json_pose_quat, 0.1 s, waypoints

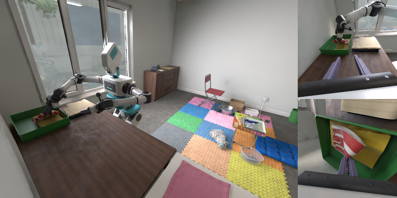R 690 -181 875, 39 -49 -78, -3 84 -54, 6. L 504 200 975, 24 -87 -42, -96 -27 0, 55. Base. Camera 863 1116 1478, -71 -57 -41, -64 77 3
{"right": {"position": [0.690, -0.181, 0.875], "rotation": [0.187, -0.069, 0.941, -0.274], "gripper": 0.006}, "left": {"position": [0.504, 0.200, 0.975], "rotation": [0.327, 0.671, -0.510, 0.427], "gripper": 0.055}, "base": [0.000, 0.000, 0.000]}

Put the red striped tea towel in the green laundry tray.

{"right": {"position": [0.690, -0.163, 0.856], "rotation": [0.187, -0.062, 0.952, -0.232], "gripper": 0.005}, "left": {"rotation": [0.329, 0.669, -0.511, 0.427]}}
